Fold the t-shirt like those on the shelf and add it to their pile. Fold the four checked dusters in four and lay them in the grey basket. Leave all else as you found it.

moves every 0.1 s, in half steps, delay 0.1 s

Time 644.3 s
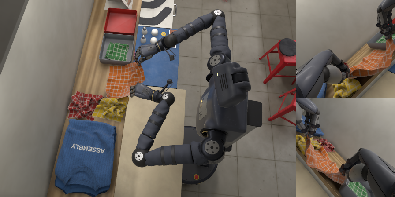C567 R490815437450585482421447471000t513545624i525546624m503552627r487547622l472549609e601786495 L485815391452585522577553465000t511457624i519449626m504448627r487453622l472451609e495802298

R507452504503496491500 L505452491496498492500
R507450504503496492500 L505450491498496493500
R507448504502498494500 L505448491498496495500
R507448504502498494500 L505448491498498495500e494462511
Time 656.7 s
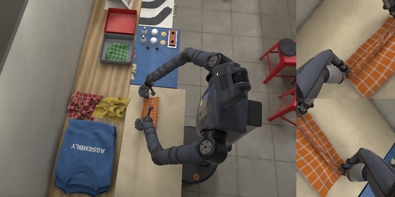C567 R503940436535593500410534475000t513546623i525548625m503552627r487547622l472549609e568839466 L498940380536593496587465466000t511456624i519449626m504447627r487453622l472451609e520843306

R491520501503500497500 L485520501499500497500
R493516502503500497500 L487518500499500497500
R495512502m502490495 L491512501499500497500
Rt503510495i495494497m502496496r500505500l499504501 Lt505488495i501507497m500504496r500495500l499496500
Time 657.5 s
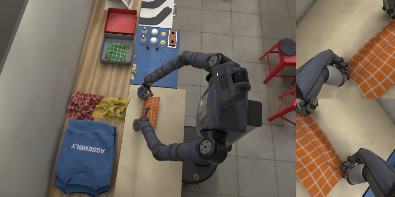C567 R501944436538592502411537475008t514536624i522558626m504561627r487560622l471561610e564841461 L495944380538592495586463466010t515464624i521440626m504438626r487439623l471436610e521844312

Rt500493500i499507499m500504498r501505500l501506499 Lt500506500i500494500l501496499
Rt500499500i499501499 Li500499500m500498500
Rl500502500
Rr500501500 Li500501500
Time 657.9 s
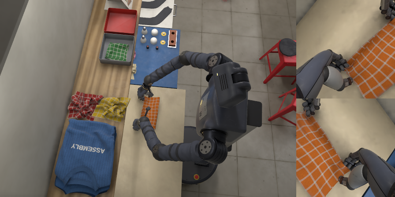C567 R501944436538593502411537475027t515526624i521568625m504567625r488567622l473570609e564841461 L495944380538592495586463466027t515474624i521432625m504433625r488432622l472431609e521844312

hold
R498500499 L497498501m500499501
R497498501
R496498501 L496498499
R496498501 L496498499m500501500
R496496501 L496498499
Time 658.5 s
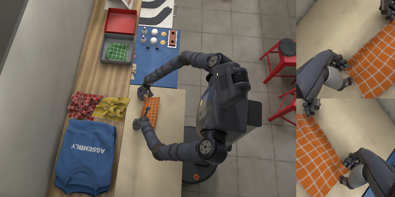C567 R501943436538593502411537475027t515526624i521567625m504567625r488568622l472570609e564841461 L494943380538592495586463466027t515474624i521433625m504432626r488432622l472431609e521843312

Rt500498500i500502500m500503500r500503500l500502500 L496496499t500502500i500497500m500498500r500497500l500497500
R497494503 L496494499
R494490504t500498500 L494490498501500503500i500498500r500498500
R492484504499500504500 L492486497501500504500
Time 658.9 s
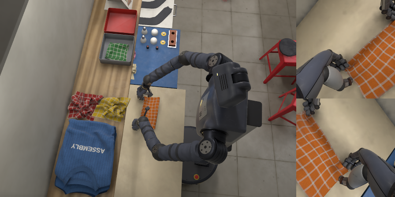C567 R500943437538593502411537475029t515525624i521569625m504569625r488570622l472571609e563841461 L493943380538592495586463466030t515475624i521431625m504431626r488430622l472429609e521843312

R494482504498500506500 L492482497501500504500
R497480503498500506500 L495478496502500505500
R497478503498500506500 L497478497502500505500
R499478502498500506500 L497478497502500507500
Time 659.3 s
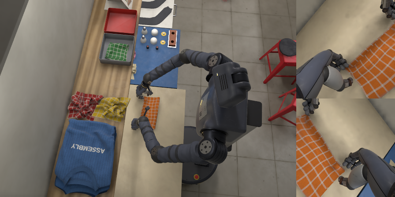C567 R499939438535594501409534474031t515524624i521569625m504570625r488571622l472572609e565839464 L492939379535594496588466466031t515476624i521430625m504430626r488429622l472428609e519842308

R500476500499498508500 L500476500502500507500
R501474503499496508500 L501476498502500507500e490490480
R502474501499496508500 L503474499501502509500
R502478501499496508500 L501478498501502509500
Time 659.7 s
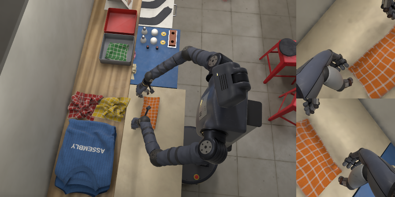C567 R498934438529596501408528473031t515524624i521569625m504570625r488571622l472572609e568837468 L491934379530595497589471465031t515476624i521430625m504430626r488429622l472428609e517841303

R502482501498496506500 L500482500500500506500
R501490498 L500490500
hold
hold
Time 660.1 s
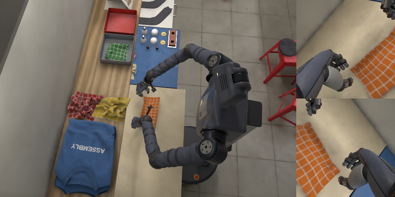C567 R498930438525597500408524470031t515524624i521569625m504570625r488571622l472572609e571835471 L491930379525597498590476465031t515476624i521430625m504430626r488429622l472428609e517840301

hold
Le508506496
Le523522493
Re495494502 Le537532491
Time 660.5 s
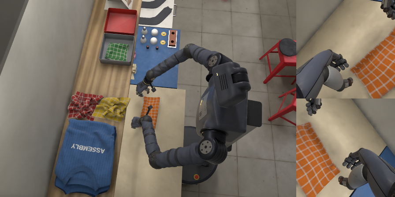C567 R498930438525597500408524470031t515524624i521569625m504570625r488571622l472572609e571835471 L491930379525597497590476465031t515476624i521430625m504430626r488429622l472428609e517840301

R500498500 Le540534495
Le541532497
L500500500502500501500e544532500
Le545530505
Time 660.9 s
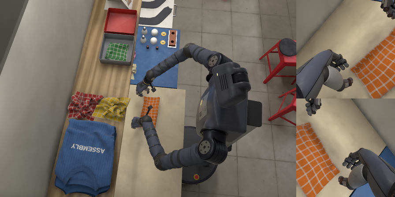C567 R498930438525597500408524470031t515524624i521569625m504570625r488571622l472572609e570834471 L491930379525597497590475465031t515476624i521430625m504430626r488429622l472428609e525848300

Le545530509
Le540526512
hold
hold
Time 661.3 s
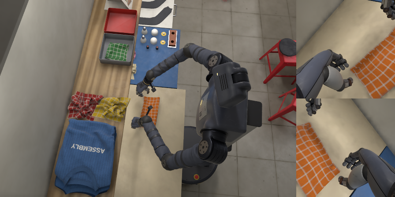C567 R498930438525597500408524470031t515524624i521569625m504570625r488571622l472572609e570834471 L491930379525597498590476465031t515476624i521430625m504430626r488429622l472428609e535854301

hold
B501500498
B508500487
B518500469
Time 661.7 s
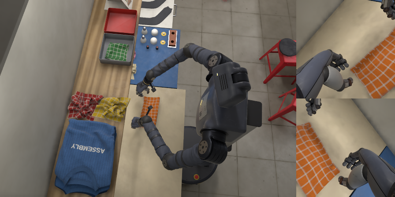C567 R498930438525597500408524470031t515524624i521569625m504570625r488571622l472572609e570834471 L491930379525597498590476465031t515476624i521430625m504430626r488429622l472428609e535854301

L497502503 B527499452
R496506507 L494504506 B533498442
R497504508500502500500 B535498440
L501500503 B532498446
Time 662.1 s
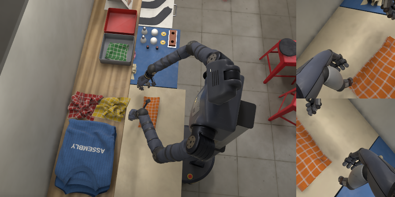C567 R500930454525597497405524483031t515524624i521569625m504570625r488571622l472572609e575834477 L485930396524597495585476453031t515476624i521430625m504430626r488429622l472428609e519854313

R503498497 B524499458
B514499475
R503496492
R500496494500498500500 L503498492
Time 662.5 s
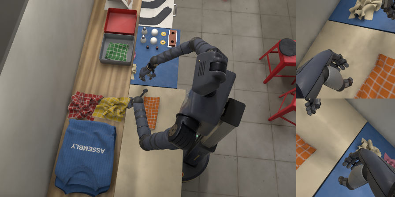C567 R503930470525597494403524496031t515524624i521569625m504570625r488571622l472572609e582834482 L481930415524597491578476442031t515476624i521430625m504430626r488429622l472428609e503854327

hold
hold
R499502502
hold
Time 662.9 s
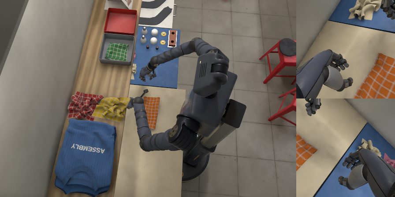C567 R503930469525597494403524495031t515524624i521569625m504570625r488571622l472572609e581834482 L481930413524597492578476442031t515476624i521430625m504430626r488429622l472428609e503854327

hold
hold
hold
hold
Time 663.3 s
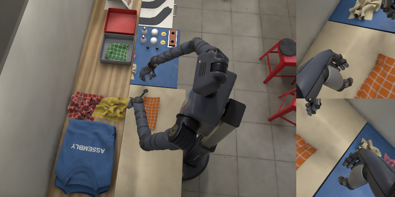C567 R503930469525597494403524495031t515524624i521569625m504570625r488571622l472572609e581834482 L481930414524597492578476442031t515476624i521430625m504430626r488429622l472428609e503854327

R503500492500506500500t500495500i500506500m500505500r500505500l500506500 L502500501500506500500t500505500i500495500m500495500r500495500l500495500
R505500485499510502500 L503500499502510501500
R510500478499512504500t500495500 L503500497503514503500t500505500
R510498476499514504500 L505500498503516503500
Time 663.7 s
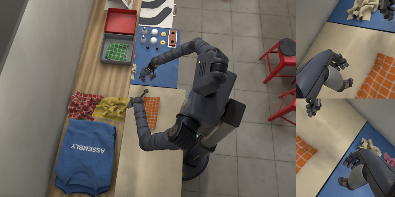C567 R504930468524597493403524499038t515521624i521574625m504574625r488574622l472576609e582835482 L481930414523597491576476439038t515479624i521427625m504426626r488426622l472424609e503854326

R511500474499516504500 L505498498504516501500
R509500474499518504500 L505500498504518501500
R510500470501520504500 L504500499504520501500
R513500468501520504500 L507500498504520501500
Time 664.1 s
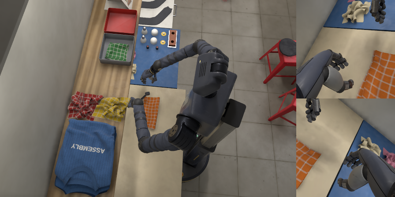C567 R506930462520597489403521511042t515519624i521575625m504575625r488576622l472578609e587837480 L482930413520598491568480429042t515481624i521425625m504425626r488424622l472423609e502853324

R514500467499520504500 L508500496504522501500
R514500465498522506500 L507500498506522502500
R515500463500522506500 L505500498506522502500
R515502463501522504500 L506500496504524501500
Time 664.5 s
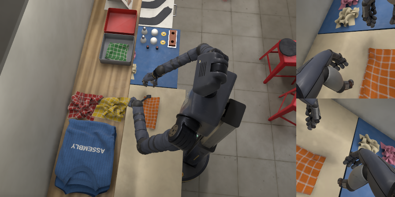C567 R508930454514598486405517526042t515518624i521575625m504575625r488576622l472578609e594842475 L484930413517598491555483418042t515481624i521425625m504425626r488424622l472423609e499852322

R513502462501522504500 L507500498504524499500
R515500463501524504500 L507500498506524500500
R515500463501524504500 L508500496506526500500
R515500463502524505500 L508498496506526500500
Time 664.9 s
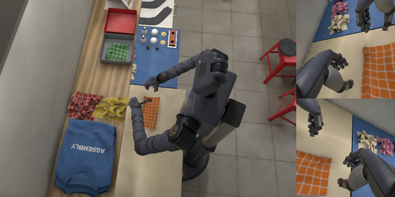C567 R511930446508598484411514542042t515518624i521575625m504575625r488576622l472578609e600848468 L485930412515599492539486409042t515481624i521425625m504425626r488424622l472423609e496850320

R513500462502522505500 L508500496504524499500
R514502460502522505500e518520460 L508500496504524499500
R514504460502524505500 L509502499506526500500
R514504458502526507500 L510504497506528500500e477482505
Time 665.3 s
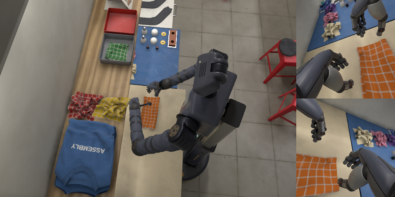C567 R514930438501599485419510558042t515518624i521575625m504575625r488576622l472578609e605853458 L487930412514599493521490403042t515481624i521425625m504425626r488424622l472423609e492847319

R516506455502528505500 L510506495505528498500
R516510453502528505500 L512508496505530498500
R516512453504530506500 L512510496507532498500
R516512453504530506500 L511510498508532496500
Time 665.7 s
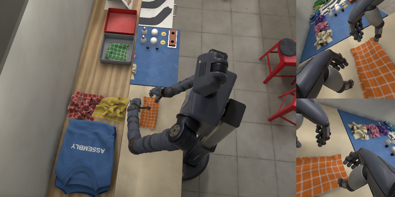C567 R517931428494599487433505574042t515518624i521575625m504575625r488576622l472578609e609858445 L489932411513599494499494400042t515481624i521425625m504425626r488424622l472423609e488844321

R514512452504528506500 L513512498506530496500
R511512455505526504500 L513512498505528498500
R507512460503524503500 L514510496505526498500
R503510465503520503500 L512510496505524498500
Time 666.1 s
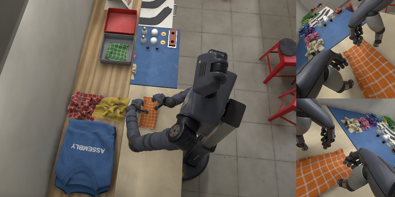C567 R520934418487599493450500587042t515518624i521575625m504575625r488576622l472578609e610861429 L492934410514599496476499403042t515481624i521425625m504425626r488424622l472423609e489845324

R501510471503518503500 L512512496503520497500
R498512474503516503500 L513510498503518497500
R497512478504514501500 L513510498503516499500
R497510478502514501500e479504474 L513510498503514499500
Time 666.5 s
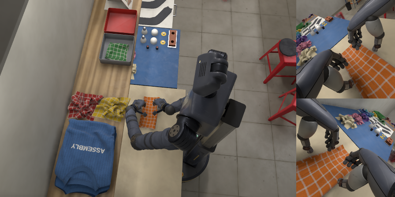C567 R520937411484599497463497593042t515518624i521575625m504575625r488576622l472578609e607862419 L495936410516599497461503408042t515481624i521425625m504425626r488424622l472423609e492846327

R498510480502512501500 L513510498503514499500
R499510483502510501500 L511510498501512498500
R500506487502510501500 L511506498501510498500
R499504491501508503500 L509504499501506498500
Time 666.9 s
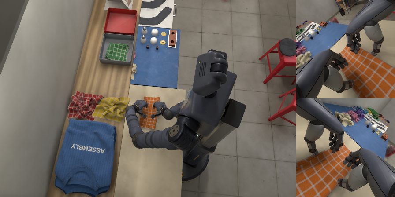C567 R519939407483599500472495596042t515518624i521575625m504575625r488576622l472578609e603863413 L497939409517599497452505413042t515481624i521425625m504425626r488424622l472423609e494848330

R498502493 L503504499500504500500
R499500497500500500500
hold
hold
